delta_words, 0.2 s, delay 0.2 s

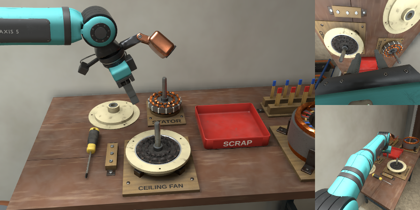R -85 465 789, 30 95 12, -34 -1 94, 40. Camera 639, -1 53 84, 100 3 0

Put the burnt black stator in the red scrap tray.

R right 53 down 9 near 90 tipnear 1 cw 10 tipright 1
